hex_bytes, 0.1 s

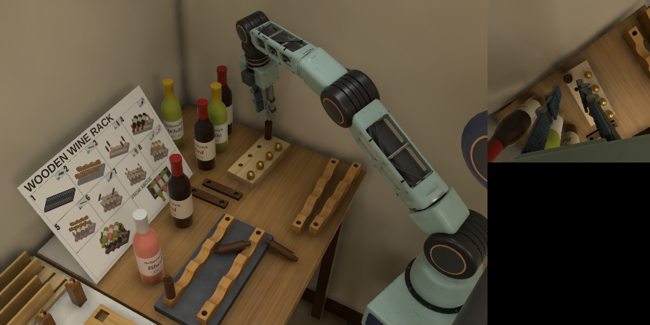R 66 922 1144, 14 98 11, 64 -1 -77, 36. Base. Camera 1070, 0 71 71, 100 0 0

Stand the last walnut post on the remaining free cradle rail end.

7F97F6816800800800BDE800800800
